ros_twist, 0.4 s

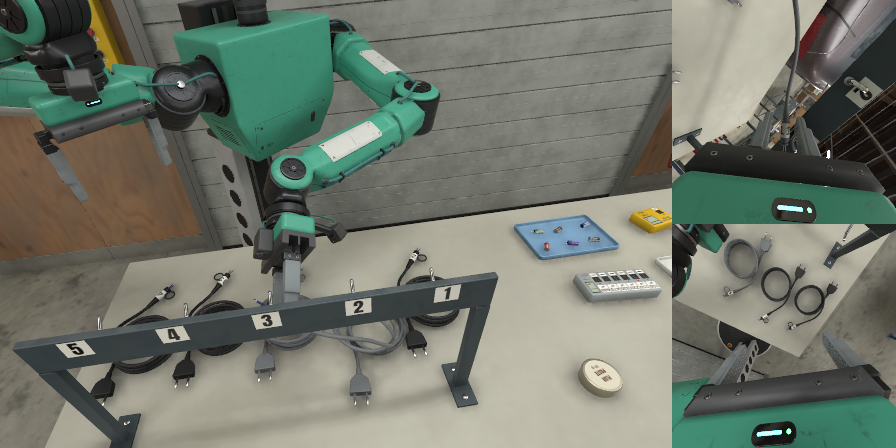R 322 -455 326, 0 0 -100, 0 -100 0, 110. L 593 -408 188, 65 -66 -38, 56 9 82, 33. Camera 867 -560 568, -57 54 -62, 72 69 -7

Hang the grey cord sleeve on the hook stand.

right_twist: {linear: {x: 0.000, y: 0.000, z: 0.000}, angular: {x: 0.00, y: 0.00, z: 0.00}}
right_gripper: {position: 0.110}
left_twist: {linear: {x: -0.005, y: 0.005, z: 0.002}, angular: {x: 0.00, y: 0.00, z: 0.00}}
left_gripper: {position: 0.033}
